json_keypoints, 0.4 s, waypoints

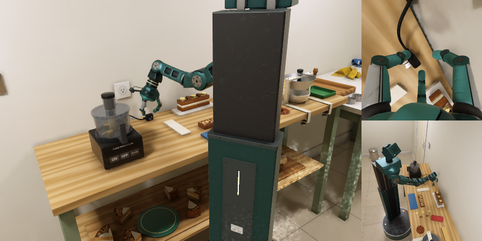R 172 612 59, 21 35 -91, 98 -3 21, 55, tips 0 -36 152, 30 18 152, -31 18 152. Base. Camera -975 -238 619, 79 45 -41, 47 -88 -5
{"arm": {"points": [147.4, 569.6, 168.7, 135.8, 613.2, 51.5, 208.8, 610.8, 67.1], "thumb": [0.0, -36.2, 152.3], "index": [30.5, 17.6, 152.4], "middle": [-30.8, 17.8, 152.0]}, "base": [0.0, 0.0, 0.000]}

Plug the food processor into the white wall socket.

{"arm": {"points": [147.1, 569.4, 151.9, 142.6, 613.2, 36.2, 201.9, 611.0, 49.0], "thumb": [0.0, -28.5, 152.3], "index": [26.5, 15.6, 152.4], "middle": [-22.9, 13.4, 152.1]}}
